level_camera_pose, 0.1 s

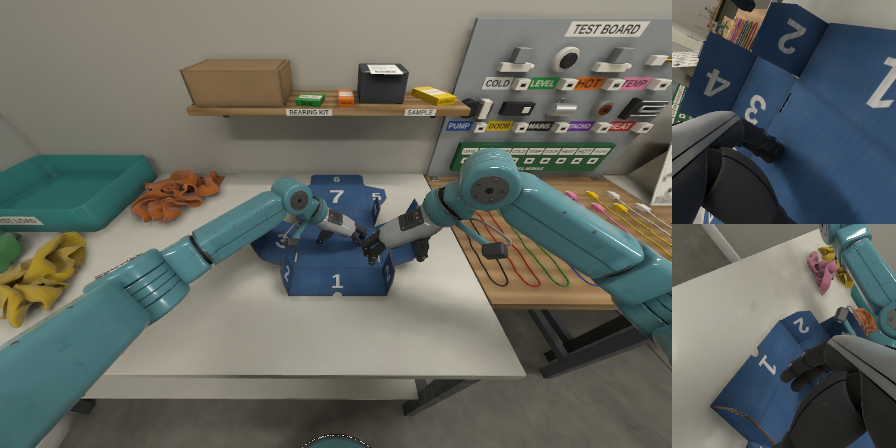R 124 372 286, 11 98 17, -99 10 4, 84, tips 15 -3 125, 21 96 125, 4 96 125. L 10 470 419, -1 95 31, -100 -2 0, 96, tips 15 10 124, 20 -103 125, 4 -104 125. Base. Head 0 44. Camera 1287, 0 69 72, 100 0 0
R531593321511598517401510504084t500500500i500500500m500500500 L502618355499595531400498500096t500500500i500500500m500500500 B500500500 E500500

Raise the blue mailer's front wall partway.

R531594322511598517401510504075t500504500i500495500m500495500 L502621355496595531400496500096i501500500
